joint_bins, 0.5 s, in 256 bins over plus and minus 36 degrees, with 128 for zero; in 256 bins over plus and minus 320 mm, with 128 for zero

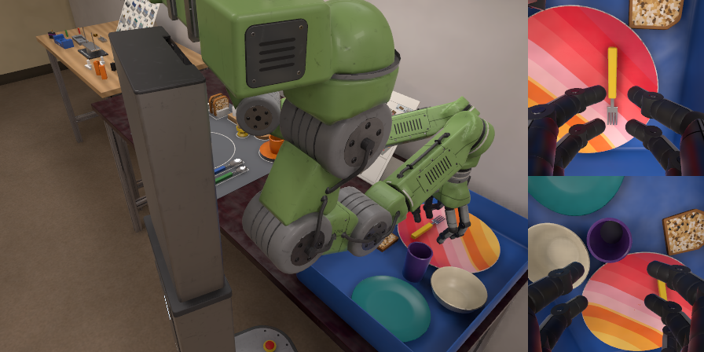R joints -10 -27 80 57 57 -144 -23, 454 -131 157, 0 0 -100, 0 100 0, 58, tips 19 -37 147, 18 37 146, -18 37 147, -18 -37 147. L joints -25 20 34 52 131 133 79, 550 -25 123, 1 0 -100, -22 98 -1, 19, tips 18 18 146, 18 -17 146, -18 -18 146, -18 18 146. Torso joints 771. Base. Camera -200 -591 823, 33 73 -60, 91 -41 0

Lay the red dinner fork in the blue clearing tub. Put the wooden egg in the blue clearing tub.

128 251 43 73 105 161 104 118 128 128 128 128 128 128 128 128 128 128 128 128 147 22 218 172 87 180 25 40 128 128 128 128 128 128 128 128 128 128 128 128 128 128 128 128
